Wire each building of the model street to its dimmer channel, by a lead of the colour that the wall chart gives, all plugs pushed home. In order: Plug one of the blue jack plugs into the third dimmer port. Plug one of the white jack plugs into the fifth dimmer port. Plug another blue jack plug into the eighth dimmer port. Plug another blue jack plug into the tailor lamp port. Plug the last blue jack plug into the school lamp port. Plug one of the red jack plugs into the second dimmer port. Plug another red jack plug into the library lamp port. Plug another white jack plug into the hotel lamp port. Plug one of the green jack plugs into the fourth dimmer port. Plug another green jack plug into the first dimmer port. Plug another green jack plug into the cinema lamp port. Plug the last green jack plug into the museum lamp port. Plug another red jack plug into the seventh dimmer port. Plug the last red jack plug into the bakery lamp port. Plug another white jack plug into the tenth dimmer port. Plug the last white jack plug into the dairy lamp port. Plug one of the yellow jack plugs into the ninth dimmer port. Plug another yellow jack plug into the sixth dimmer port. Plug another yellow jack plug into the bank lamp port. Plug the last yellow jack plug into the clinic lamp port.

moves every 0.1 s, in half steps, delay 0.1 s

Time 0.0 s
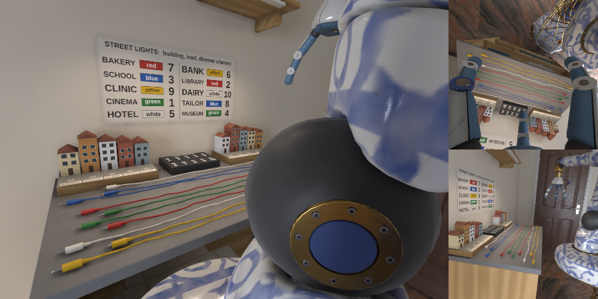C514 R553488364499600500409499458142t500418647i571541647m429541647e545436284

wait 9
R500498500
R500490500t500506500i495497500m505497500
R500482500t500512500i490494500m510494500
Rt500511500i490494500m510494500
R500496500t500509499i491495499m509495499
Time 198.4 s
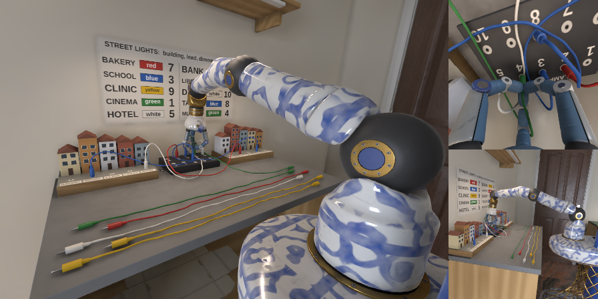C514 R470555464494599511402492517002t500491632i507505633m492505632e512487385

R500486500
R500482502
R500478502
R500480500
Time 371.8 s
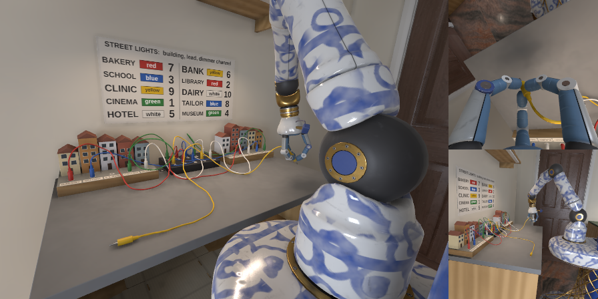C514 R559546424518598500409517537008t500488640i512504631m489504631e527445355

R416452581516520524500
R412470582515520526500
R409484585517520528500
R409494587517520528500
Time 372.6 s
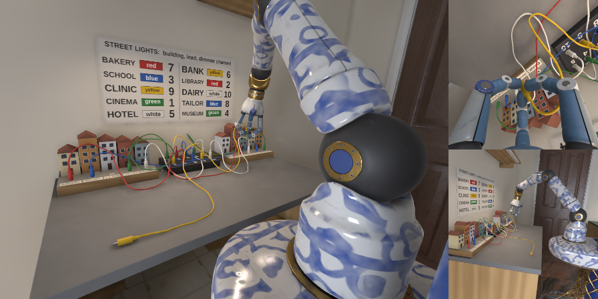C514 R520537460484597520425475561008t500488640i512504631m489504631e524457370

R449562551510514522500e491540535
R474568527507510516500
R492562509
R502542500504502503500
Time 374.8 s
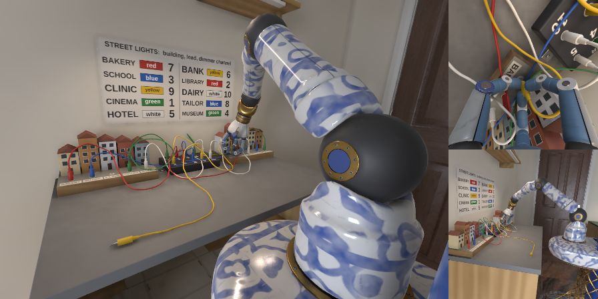C514 R510558469475593526434464566008t500488640i512504631m489504631e522467378

R500514500
R500514500
hold
hold
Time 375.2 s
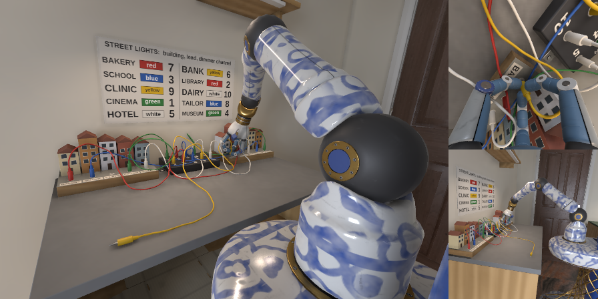C514 R510559469475593526434463566008t500489640i512505631m489504631e522468378

hold
R500504500t500498492i499502501m501502501
R500498500t500491492i504506502m495506502
Rt500489490i507507502m492508502
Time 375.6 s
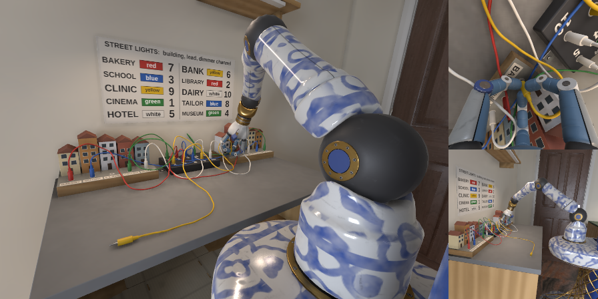C514 R510559469475593526434464566011t500486634i513506632m488505632e522468378

R500498500t500491496i507507501m492508501
R498494500495500493500t500498501i504503501m496503500
R498488500491500486500i501500500m500499500
R496482501486500479500i499499499m501498499
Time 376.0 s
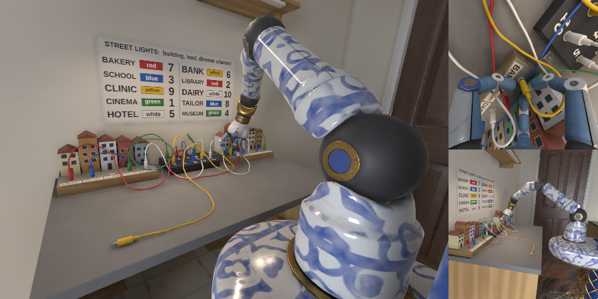C514 R510558469478595524433467567028t500479631i519512633m481512633e521468378

R497480504484502476500
R498482502486502477500
R496486499490502482500
R498490500492500488500i500499500
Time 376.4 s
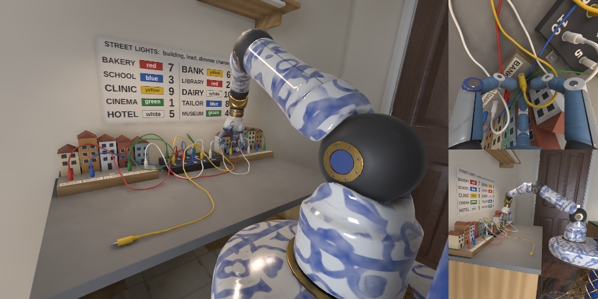C514 R510554469495599514430487570025t500480632i518511632m482510632e515475381

hold
R502500500500500500500
hold
hold
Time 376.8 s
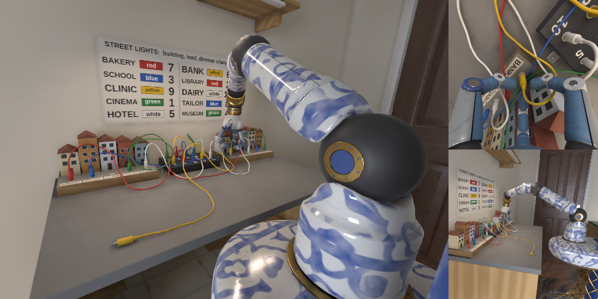C514 R510554469497599512430489570025t500480632i518510632m482510632e515477381

R500500502t500502500i498499500m502499500
R500502502t500504500i496498500m504498500
R500502502t500504500
Rt500504500i496498500m504498500
R500500500t500504500i496498500m504498500
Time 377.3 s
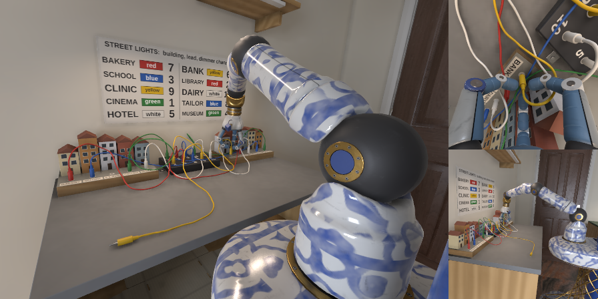C514 R510554469497599512430489570018t500483632i515509632m485509632e515477381

R500502500t500504500i496498500m504498500
Rt500504500i496498500m504498500
R500504500t500504500i496498500m504497500
R500508500t500504500i496498500m504497500
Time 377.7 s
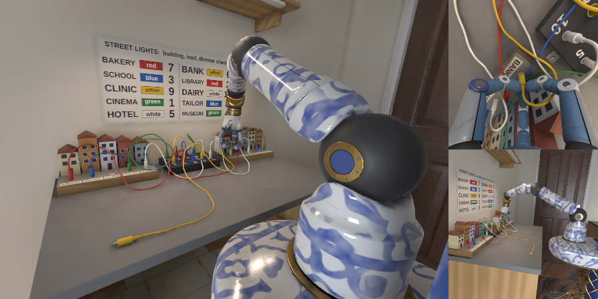C514 R510554469497599512430489570008t500488632i510506632m490506632e515477382

R500510500t500504500i496498500m504497500
R500514500498500500500t500499500i499499499m501499499
R500520500t500503498i495496496m505497496
R500524500
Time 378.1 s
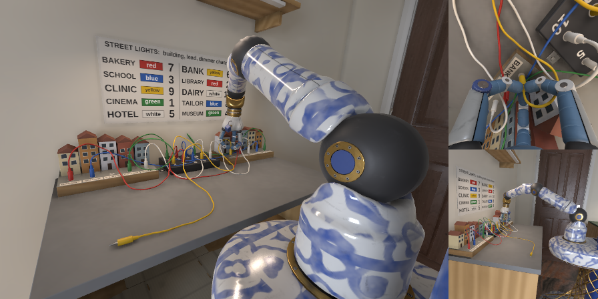C514 R510555469497599512430489570004t500490631i509506632m491505633e515478382

R500524500
Ri495497498m505497497
Rt500504499i494496497m506496497
hold
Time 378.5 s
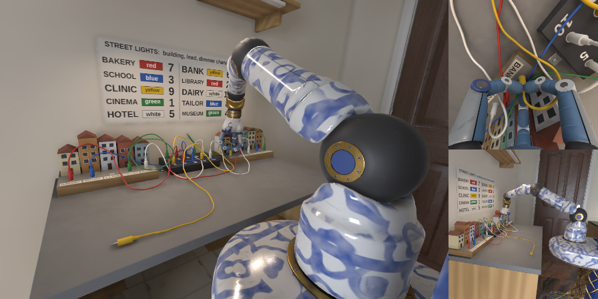C514 R510557469497599512430489570003t500491631i508505631m492505632e515478382

Rt500505499i493495497m507495496
Rt500505498i493495496
R500510502t500501499i497498498m503498497
R500504502t500493501i505502500m495503500
R500500502t500488503i510506502m490506501
R500496500t500487503i511507502m489507501
R500490498m492504501
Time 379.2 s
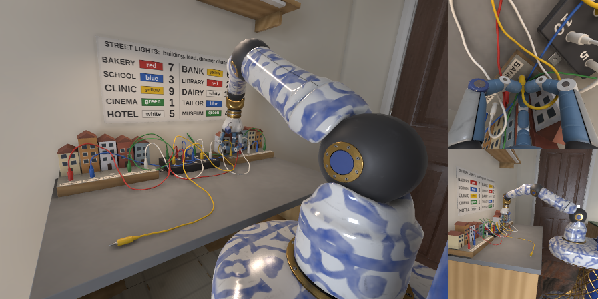C514 R510557469497599511430490570012t500485631i512507631m488507631e515479382

R498482500t500497500m495503501
R498474502i501500500
R500464502500502500500
R500436502500504500500t500501500
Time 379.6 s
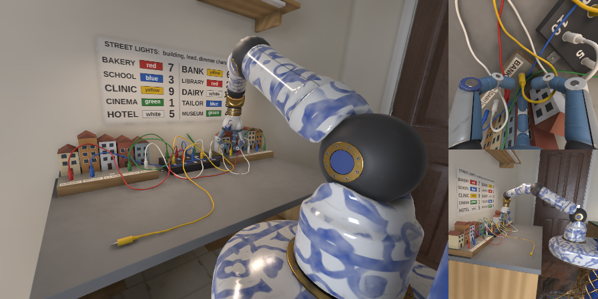C514 R510554469497599512430489570028t500477633i519511633m481510632e515477382

R498410498500506500500m499503501
R493392482498510502500
R483396462495518503500e496460471
R472432427493530507500m501500500e476440440
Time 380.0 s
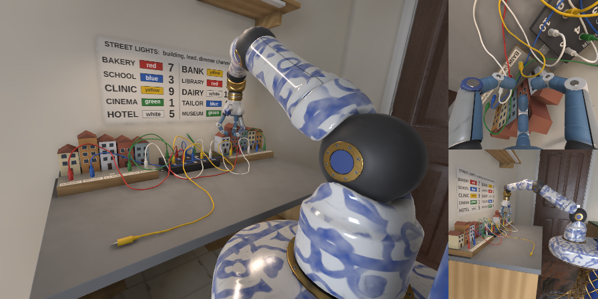C514 R509534467496599511435489575029t500478633i519511633m480512633e517469377

R461472394490538508500m501499499e465424413
R454492378488542510500e467424401
R454498376488544508500
R454500376486544507500m500499500
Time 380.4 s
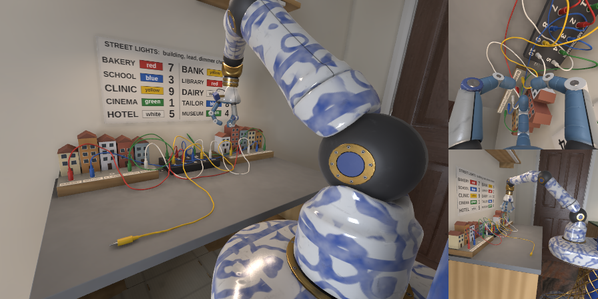C514 R500527445492599507459491591028t500478633i519511633m481512633e510453357

R454498376486544507500
R454498376487544505500
R454500378485544505500
R454500376485544505500
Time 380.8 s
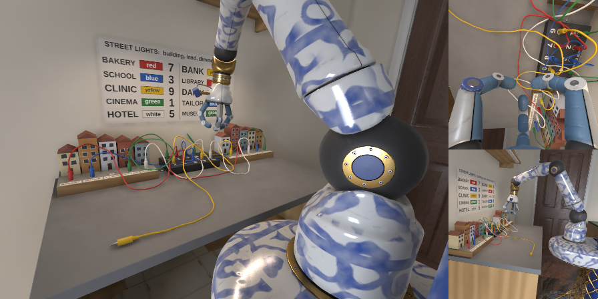C514 R490527419489599502491497600028t500478633i519511633m480511633e512443338

R454500378485544505500
R454504376483544505500
R454510378483544505500e542478445
R454520378483544503500
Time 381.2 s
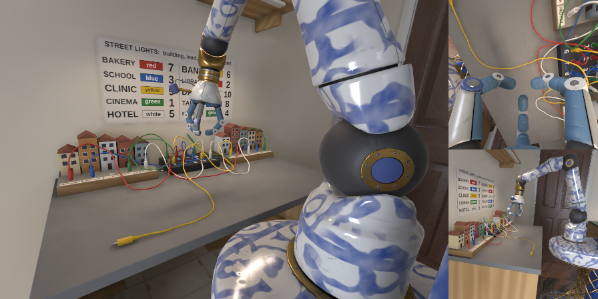C514 R481528393485599496523508597028t500478633i519511633m481511633e522436324

R455530382483542503500
R456544387483540503500
R459556390483538503500
R461566394485538501500
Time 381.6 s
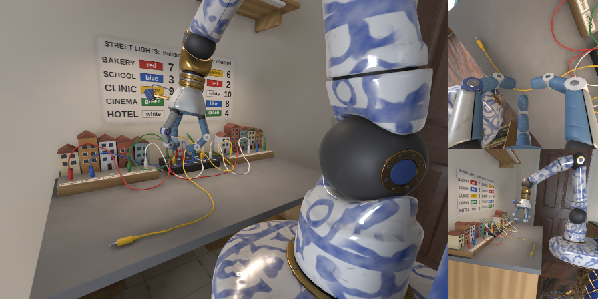C514 R471536368481598490551519584028t500478633i519511633m481511633e527434318

R463570403485536501500
R466570407485534501500
R468566416485530501500
R475552434489524502500
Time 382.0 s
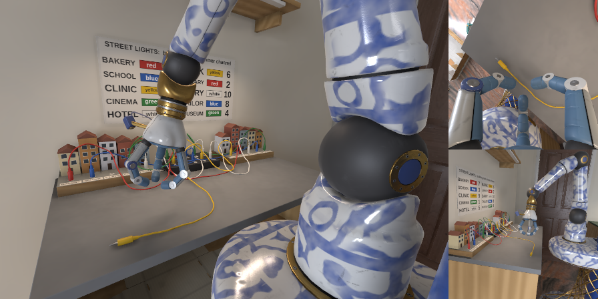C514 R463551347478597486571526565028t500478633i519511633m481511633e520436315

R481538451492518500500e469510481
R490524469494510501500
R493512484498504502500
R497504495500502502500
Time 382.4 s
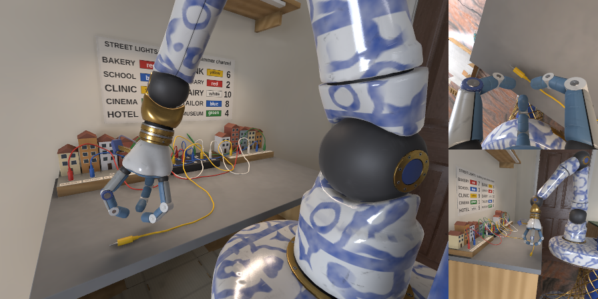C514 R460558338477596483578529556028t500478633i519511633m481511633e516438312

hold
hold
hold
hold
R495510495500504500500
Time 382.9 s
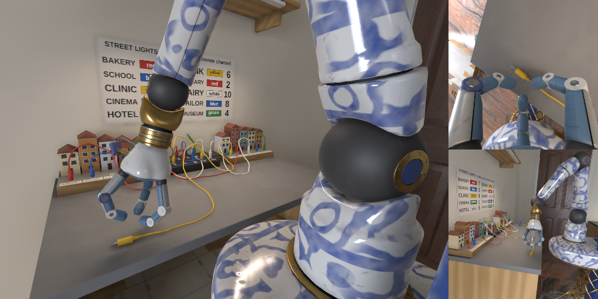C514 R459558337476596483578529555028t500478633i519511633m481511633e516438312

R489520492500508500500
R486532489500508500500
R484536489500508500500
R489534492500508500500
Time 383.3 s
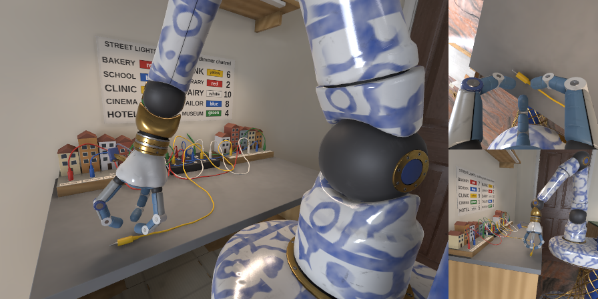C514 R457564335476596484581529551028t500478633i519511633m481511633e509441311

R493526494
R498518498
R498514500
hold
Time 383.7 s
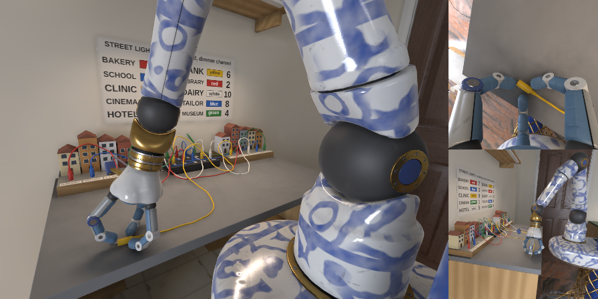C514 R456569334475596485582529549028t500478633i519511633m481511633e505443311

R500502500
hold
Ri500501501m500501501
hold
